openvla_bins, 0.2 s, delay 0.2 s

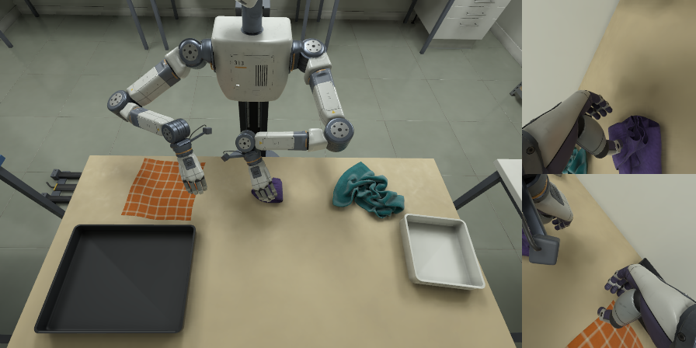R -229 37 1006, 0 56 83, 43 75 -51, 36, tips 15 22 124, 21 72 125, 4 73 125, -12 73 122, -27 75 109. L 18 66 1052, 39 48 78, -8 -83 55, 55, tips 15 -10 124, 21 -80 125, 4 -81 126, -13 -81 122, -28 -83 110. Base. Camera 992, 2 -54 -84

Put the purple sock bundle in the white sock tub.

128 128 128 128 128 128 93 128 128 128 128 128 128 128 128 128 128 128 128 128 128 128 129 127 127 129 120 133 174 128 130 128 128 126 128 128 126 128 128 126 128 128 127 127 128 128 128
